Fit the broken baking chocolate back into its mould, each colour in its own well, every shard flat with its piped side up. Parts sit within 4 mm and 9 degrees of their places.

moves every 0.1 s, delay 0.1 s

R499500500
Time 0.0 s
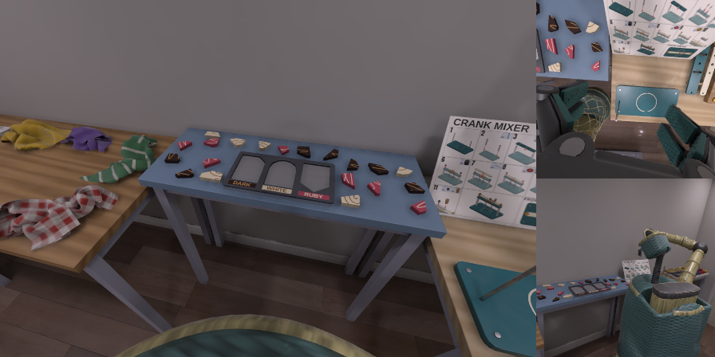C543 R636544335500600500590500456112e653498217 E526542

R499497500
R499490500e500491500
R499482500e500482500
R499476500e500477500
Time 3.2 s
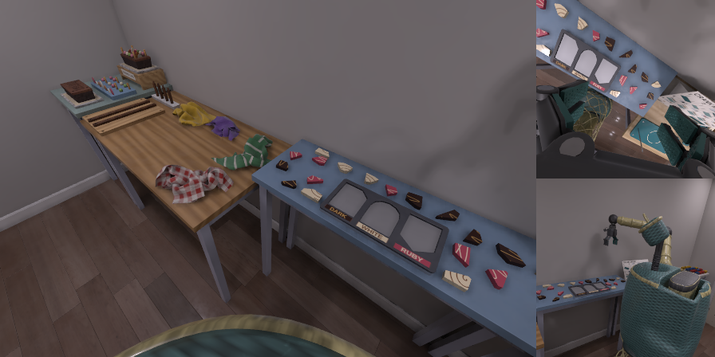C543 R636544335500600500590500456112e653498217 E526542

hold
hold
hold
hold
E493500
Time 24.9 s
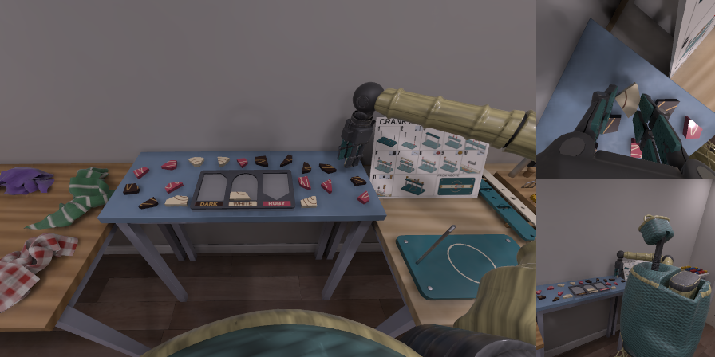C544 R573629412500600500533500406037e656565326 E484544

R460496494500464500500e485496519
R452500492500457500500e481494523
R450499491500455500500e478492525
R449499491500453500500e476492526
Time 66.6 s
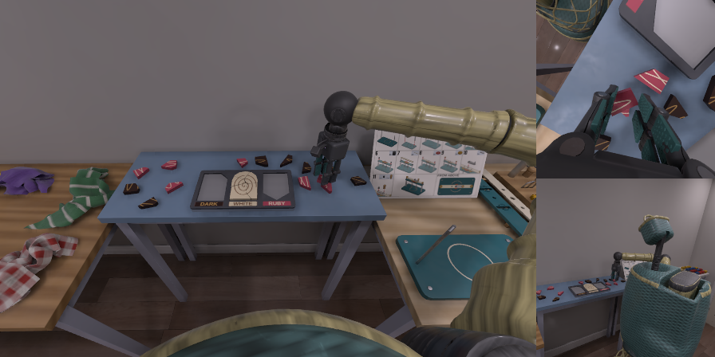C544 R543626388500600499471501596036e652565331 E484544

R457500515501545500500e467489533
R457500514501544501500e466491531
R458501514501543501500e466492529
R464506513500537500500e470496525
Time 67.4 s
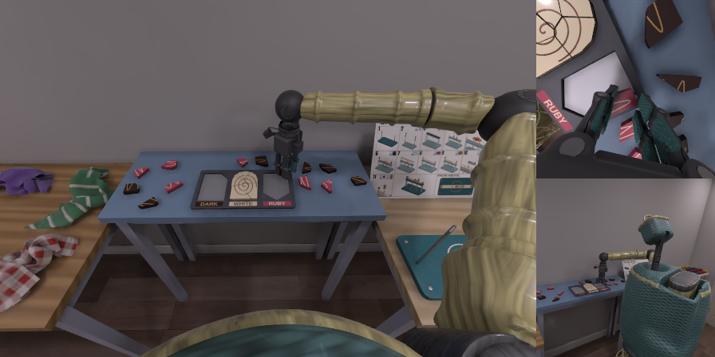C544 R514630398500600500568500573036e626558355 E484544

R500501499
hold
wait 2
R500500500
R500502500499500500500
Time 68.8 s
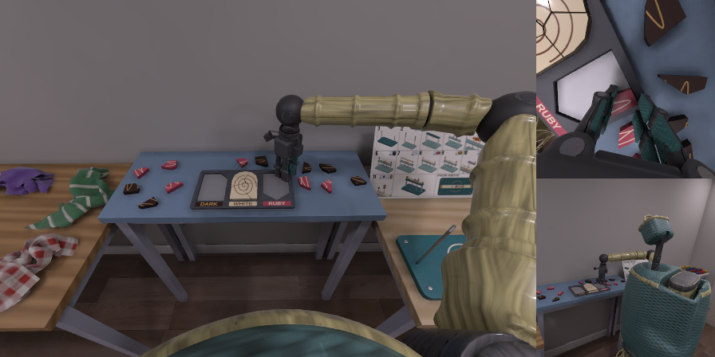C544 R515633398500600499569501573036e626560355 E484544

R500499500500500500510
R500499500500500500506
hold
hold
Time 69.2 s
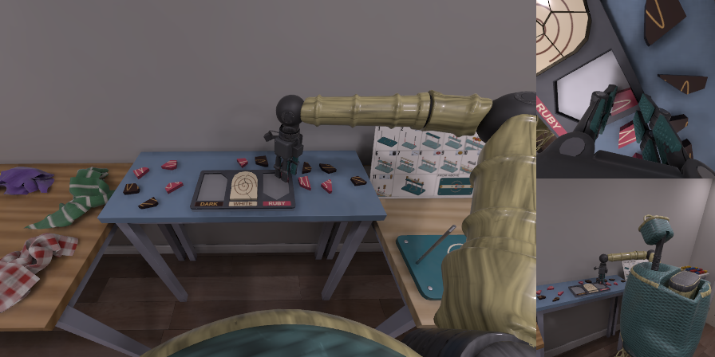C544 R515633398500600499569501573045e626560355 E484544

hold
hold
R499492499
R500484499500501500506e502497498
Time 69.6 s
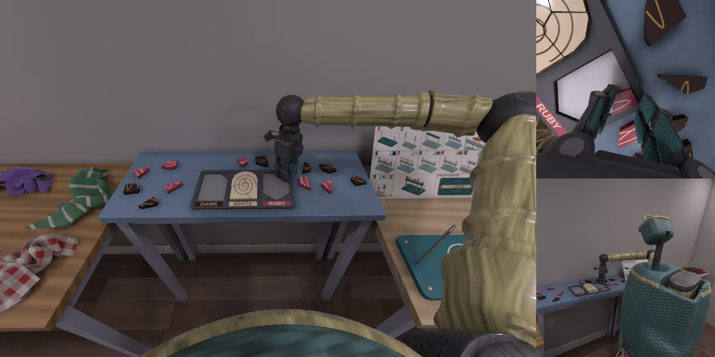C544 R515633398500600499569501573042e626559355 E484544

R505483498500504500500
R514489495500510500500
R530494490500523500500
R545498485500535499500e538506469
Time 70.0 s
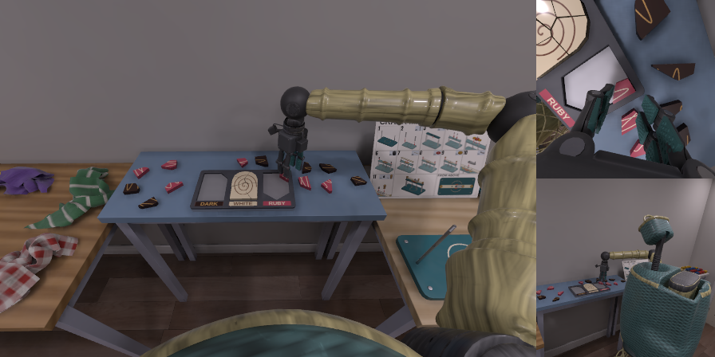C544 R519627397499600500577501564048e629558353 E484544

R554500482500541500500e544511461
R555502482500543500500e544511457
R547506484500538500500e535511462
R536509487499529499500e527513470
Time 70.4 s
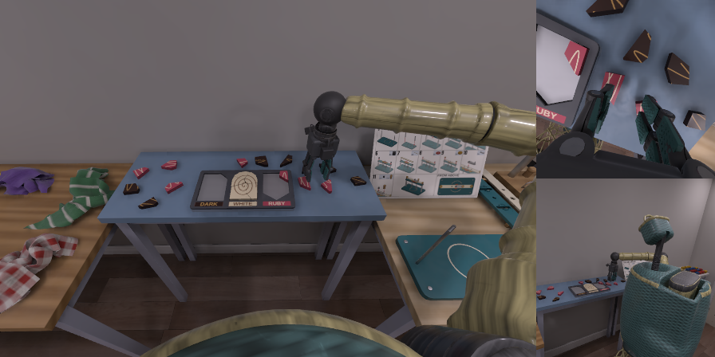C544 R542628389499600501600501508048e647561337 E484544

R520508493499516499500
R507505498499506499500
R500502500
hold
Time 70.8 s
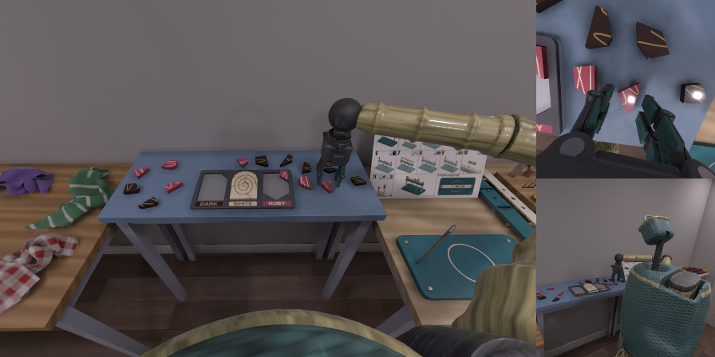C544 R550631387500600500599500487048e654565328 E484544

hold
R500499500
hold
hold
R499504500
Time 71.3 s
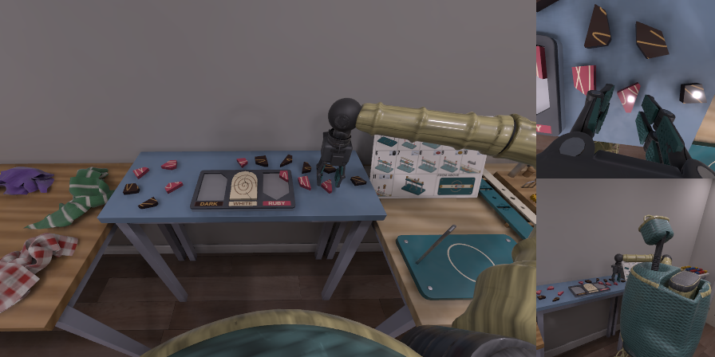C544 R550631387500600499599500487048e654565328 E484544

R499509500
R500511499
R500510499
R499507499
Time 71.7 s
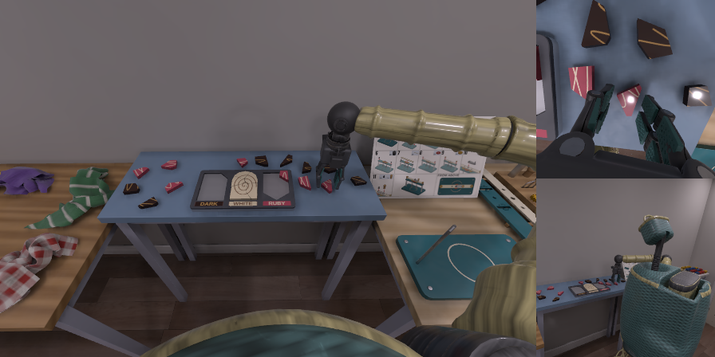C544 R550634387500600499599500487048e654566329 E484544

R499505500
hold
hold
R499499500501500500495
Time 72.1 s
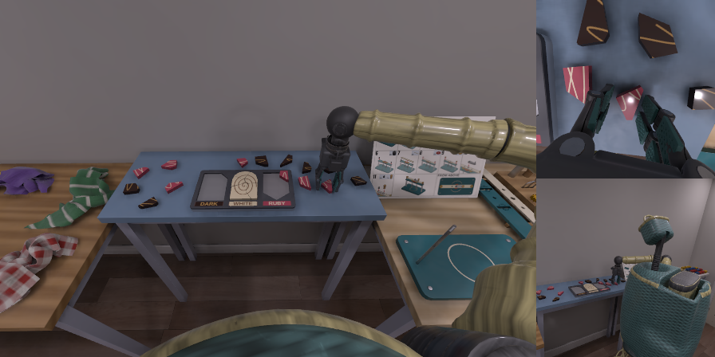C544 R550636387500600499599500487048e654566329 E484544

hold
R500500499
hold
hold
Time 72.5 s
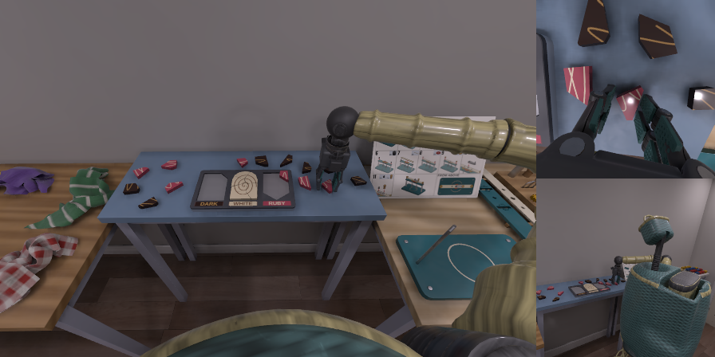C544 R550636387500600500599500487043e654566329 E484544

R499500500500500500488
hold
hold
hold
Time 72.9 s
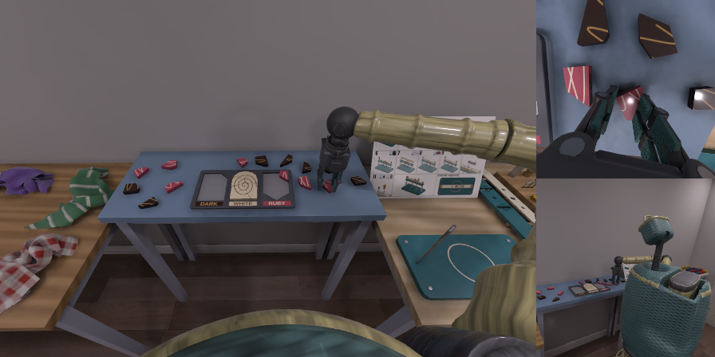C544 R550636387500600500599500487034e654566329 E484544

R500500500500500500496
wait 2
R499486499
R499474499500501500500
R494474498500503500500
R487482497499506500500
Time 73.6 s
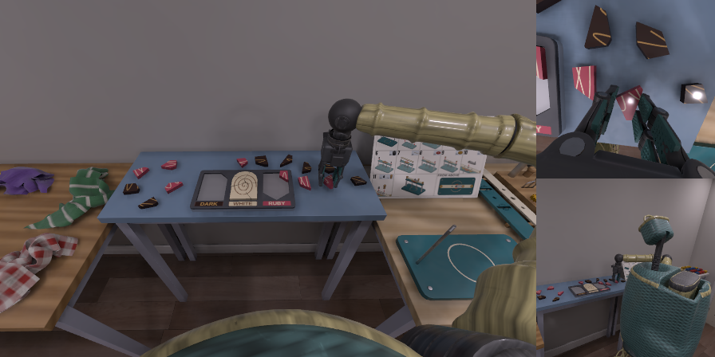C544 R550631387500600500599500487034e654565328 E484544

R473490495500514500500e486493517
R459496492500522500500e477492527
R451499489500526500500e468487533
R448500488500527500500e467487533
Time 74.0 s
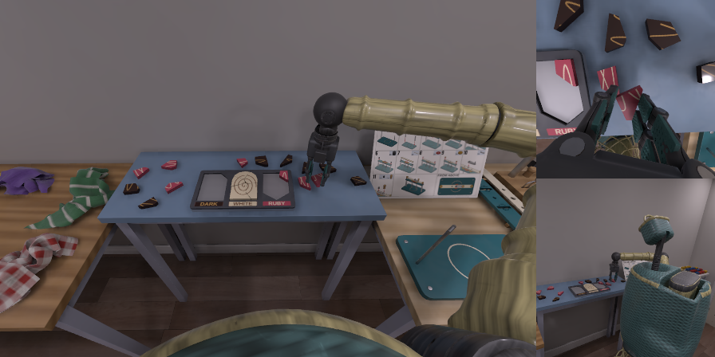C544 R536626384500600500593500462034e648561335 E484544

R449501488500528500500e463488533
R450503488500527500500e462489532
R457507490500523501500e466492526
R467510492500518501500e475497519
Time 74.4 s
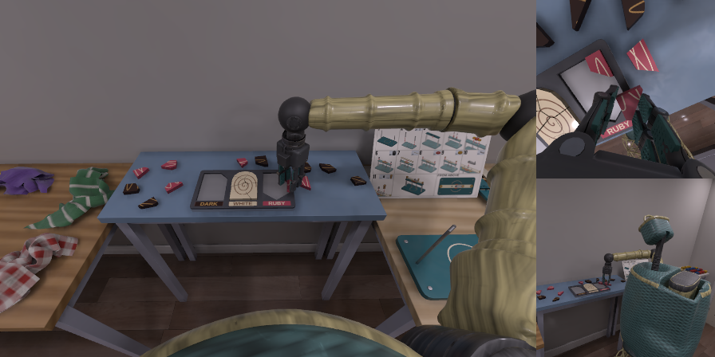C544 R514627379501600500570499429034e631555350 E484544

R482509495500511501500
R494506498
R499503500
R500501500
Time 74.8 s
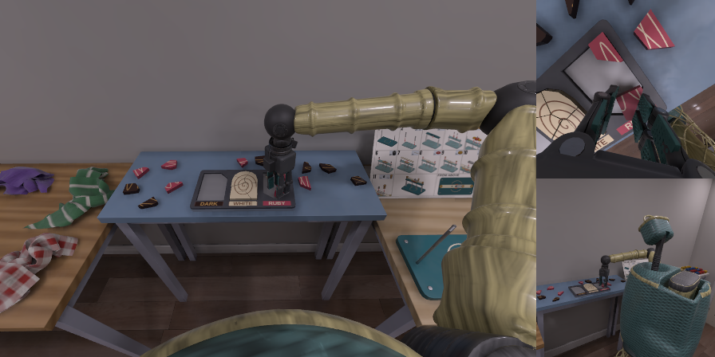C544 R507630377501600500560500420034e624555356 E484544

hold
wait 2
R500501500
R500502500
R500503500
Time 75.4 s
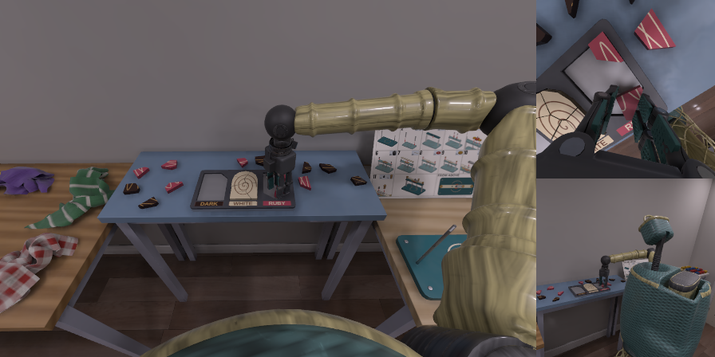C544 R507631378501600500560500420034e624555356 E484544

R499504500
R499504499
R500502498
R501501497
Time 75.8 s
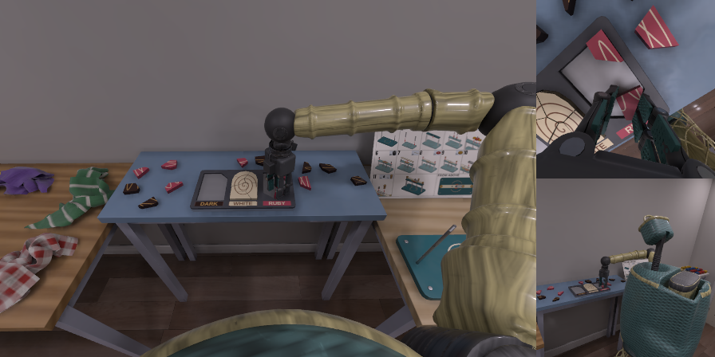C544 R507633377501600500560500420034e624555356 E484544

R501501498
R500501499
hold
hold
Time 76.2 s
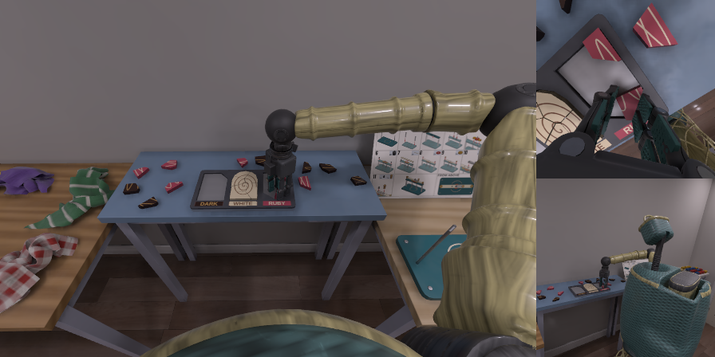C544 R508633377501600500560500420034e624555356 E484544

hold
R500500500500500500510
R500500500500500500506
hold
hold
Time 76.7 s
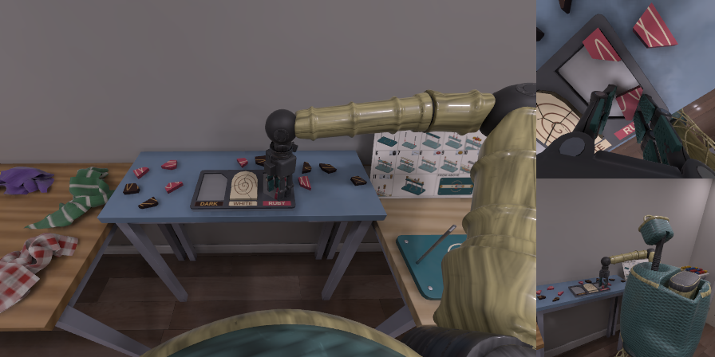C544 R508633377501600500560500420040e624556356 E484544

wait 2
R499491499
R498484500500500500515
R494484502
R486489505500499500500e486496508
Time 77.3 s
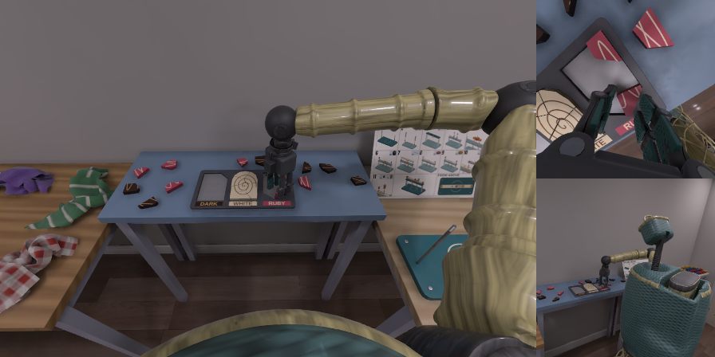C544 R507630377500600500560500420042e624554355 E484544

R468494512500497500500e469497519
R453498519500496500500e455495526
R442500522500495500500e444495529
R440500523500495500500e441496527
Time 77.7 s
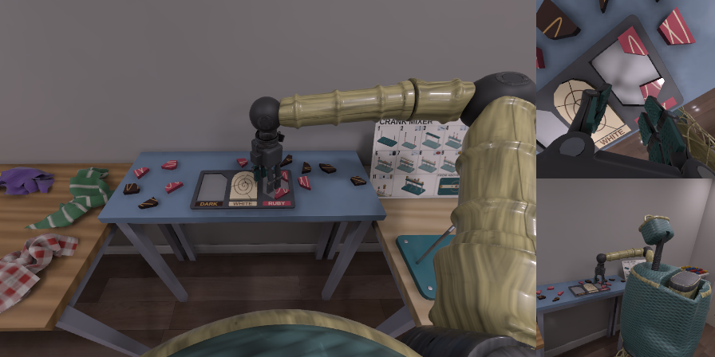C544 R495627382500600500563500422056e612552363 E484544

R440499523501494500500e440498524
R439500523501494501500e439501521
R438500523501494501500e441501517
R438500524501495501500e439502514
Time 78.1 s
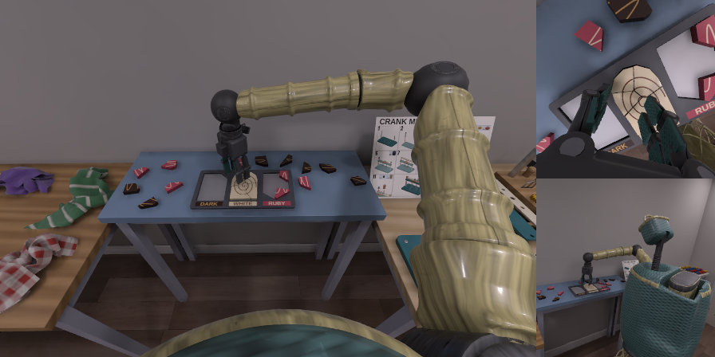C544 R469627392501600500569499428055e586551373 E484544

R439500524501495501500e439503511
R439500524501494501500e439505508
R439499524501494501500e438506505
R439500524501495500500e437510502
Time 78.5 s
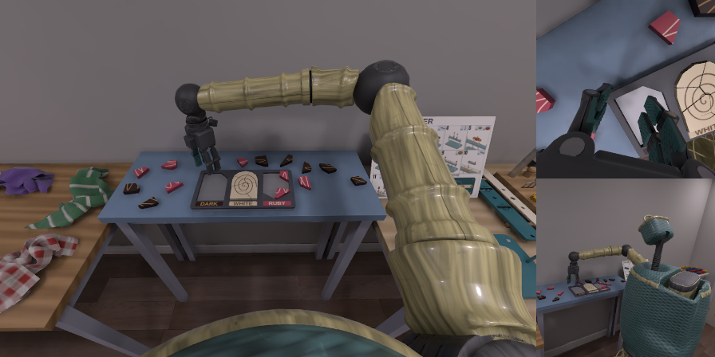C544 R442627402501600499575499434056e558552378 E484544

R439501524501495500500e437510498
R441503523501494501500e436509495
R449507520501495501500e445512493
R461510515501497501500e457513493
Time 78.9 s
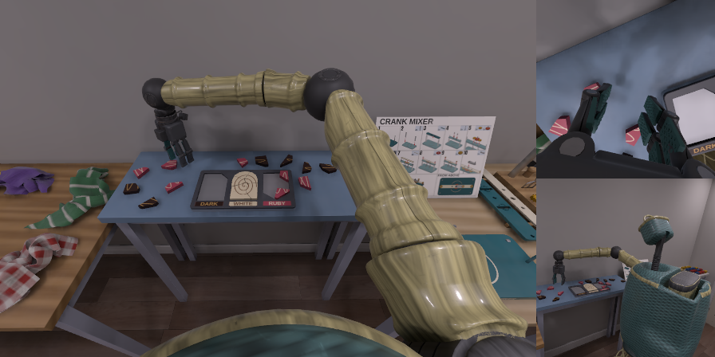C544 R416627412501600499580499441056e530556378 E484544

R479509509502498501500e477508496
R493506504e492503499
R499501502e500501500
R500500501
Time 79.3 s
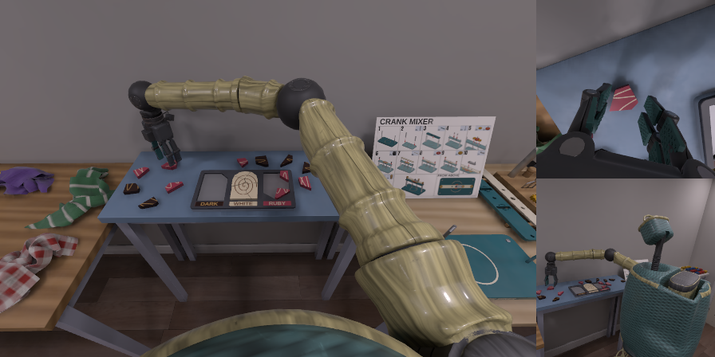C544 R406631417501600500582499443056e518560376 E484544

R500500500500500500500
hold
R500500500
R500504500
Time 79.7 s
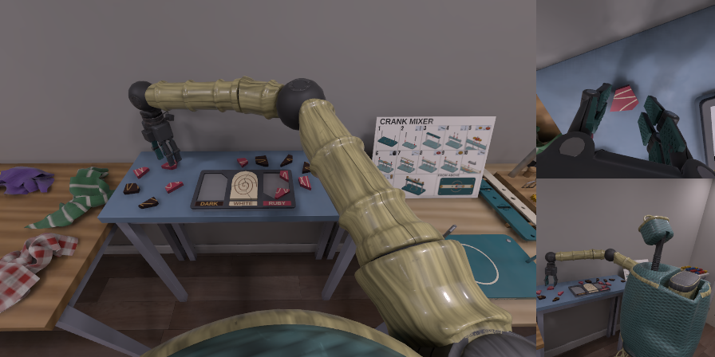C544 R405631417500600500582500443056e518560376 E484544

R500509500
R500510500
R500509500
R500507499
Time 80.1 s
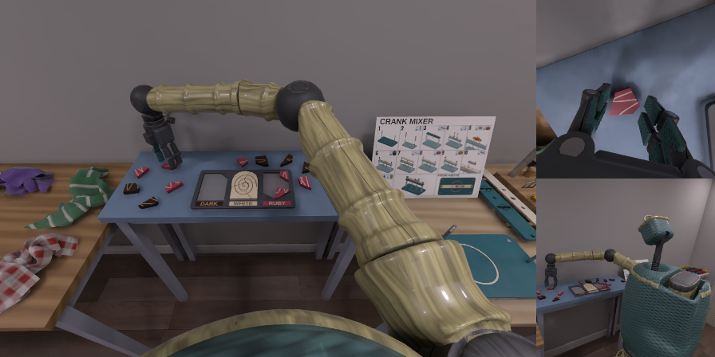C544 R405634417500600500582500443056e517561376 E484544

R500505499
hold
hold
R500500500500500500496
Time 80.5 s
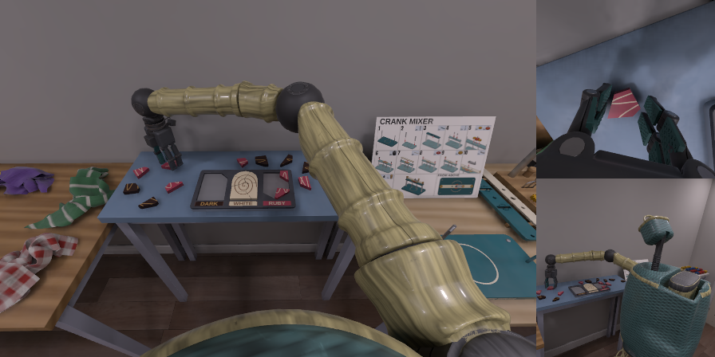C544 R405636417500600500582500443056e517562376 E484544

hold
hold
hold
R500500499500500500487
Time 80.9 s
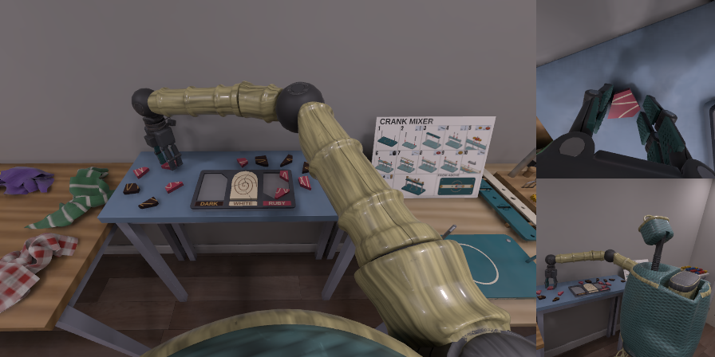C544 R405636417500600500582500443052e517562376 E484544

hold
R500500500
hold
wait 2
R500487500e501496500
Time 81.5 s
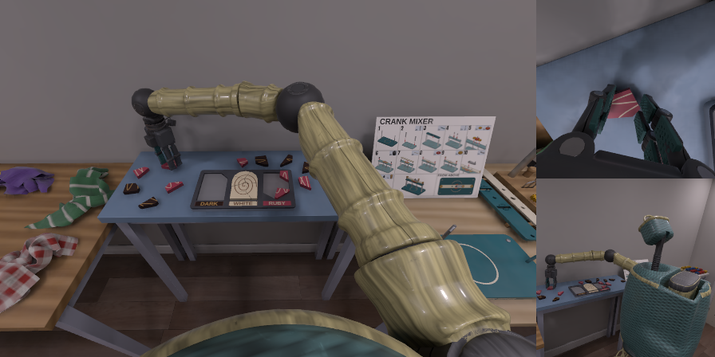C544 R405636417500600500582500443042e517562376 E484544

R501474499e504489499
R506473498500497500500e508487500
R513481495500494500500e516489502
R528489490500487500500e534491506
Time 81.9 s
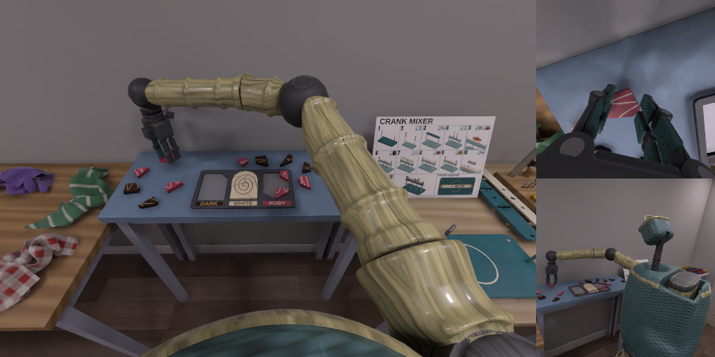C544 R407627416500600500584500446042e519559376 E484544

R544496484500480500500e551493508
R554498480499475500500e561495507
R556500479499474499500e561497504
R556500479499474499500e558500502
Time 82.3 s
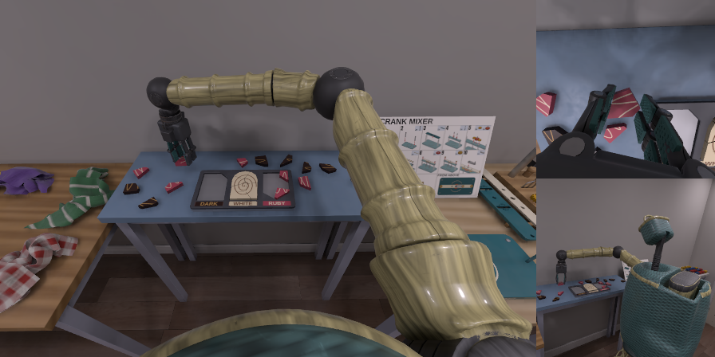C544 R426625409499600501597501474042e539555379 E484544

R557501479499473499500e560501499
R558500479499473499500e559501496
R557500479499473499500e558501493
R556500479499473499500e558502490
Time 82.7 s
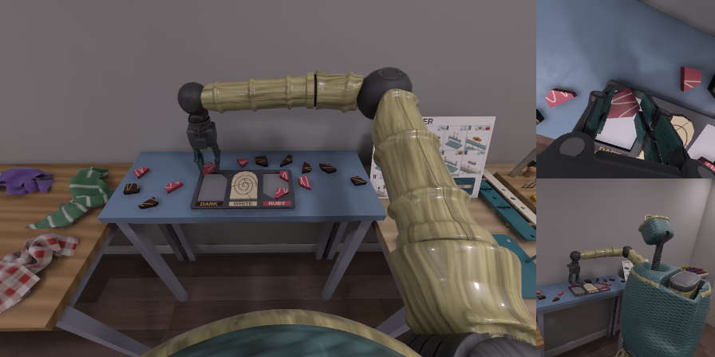C544 R450626400500600501599500513042e565555378 E484544

R556500479499473499500e558502487
R557500479499473499500e556505485
R557500479499473499500e556504482
R557501479499474499500e556505479
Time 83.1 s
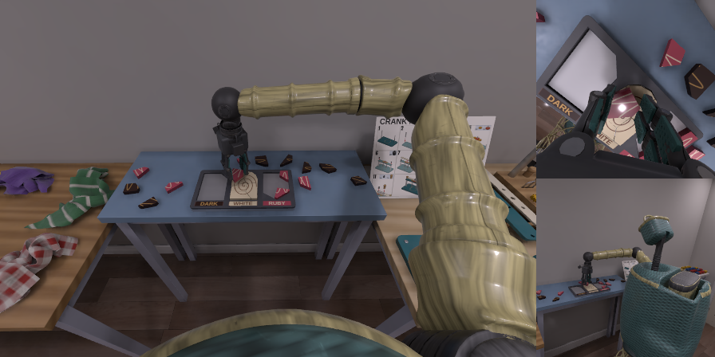C544 R475625391499600501586500551042e590556373 E484544

R555502479499474499500e553506477
R547505482500478499500e546507478
R535507487500483499500e535506482
R520507493499490499500e519506490
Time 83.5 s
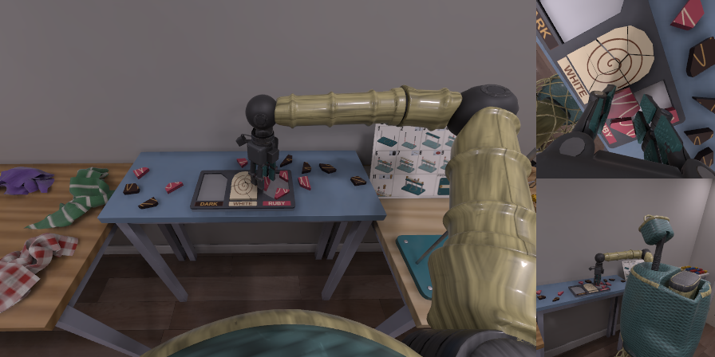C544 R497627383499600501563500578042e613559364 E484544

R507504497499496499500
R501502499
R500501500500500500500
hold
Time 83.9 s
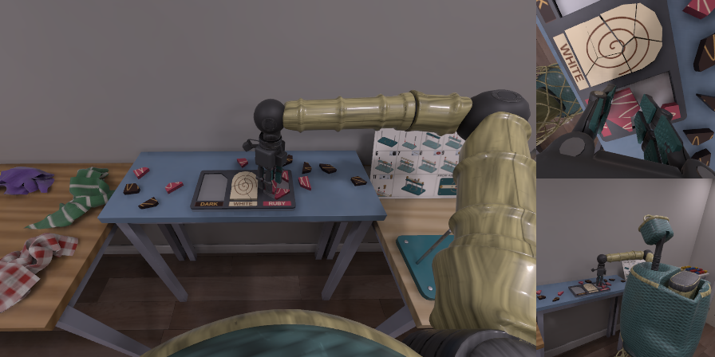C544 R500629381500600500558500582042e618561361 E484544

hold
hold
R499500499
R499501499
R499503500
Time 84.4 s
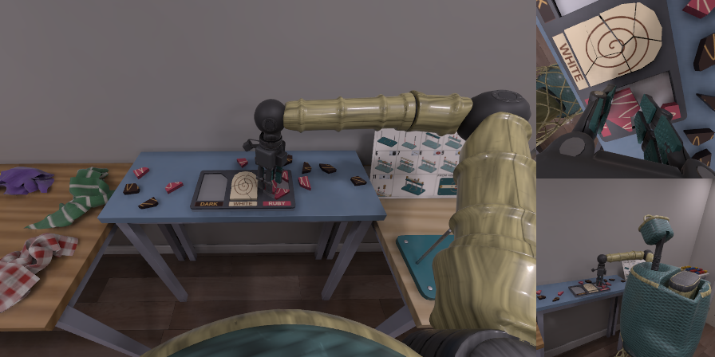C544 R500629381500600500558500581042e618561361 E484544

R500504500
R500504500
R500503499
R500503499
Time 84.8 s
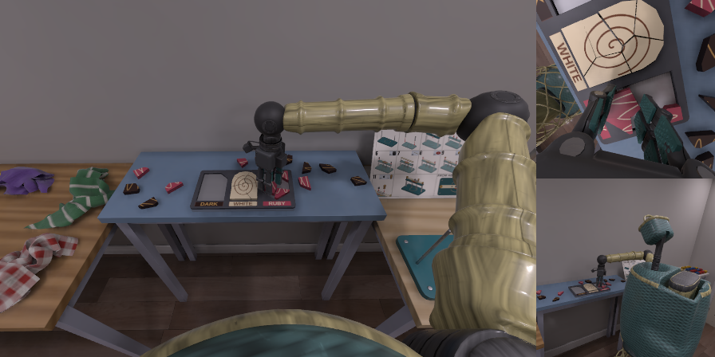C544 R500631381500600500558500581042e618561361 E484544

R499504499
R499503498
R499501497
R500499497
